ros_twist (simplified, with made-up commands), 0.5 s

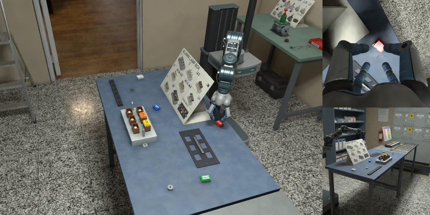R 578 -424 75, 0 0 -100, 99 12 0, 56, tips 0 -37 157, 38 0 158, 0 37 157, -38 0 158. Base. Camera 1600 -1202 1045, -74 31 -60, 37 93 3

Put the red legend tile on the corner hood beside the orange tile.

twist: {linear: {x: -0.001, y: 0.032, z: -0.038}, angular: {x: 0.00, y: 0.00, z: 0.02}}
gripper: {position: 0.100}
thumb: {thumb_x: 0.000, thumb_y: -0.045, thumb_z: 0.000}
index: {index_x: 0.044, index_y: 0.000, index_z: -0.002}
middle: {middle_x: 0.000, middle_y: 0.045, middle_z: 0.000}
ring: {ring_x: -0.043, ring_y: 0.000, ring_z: -0.002}
cmd_vel: {linear: {x: 0.000, y: 0.000}, angular: {z: 0.000}}
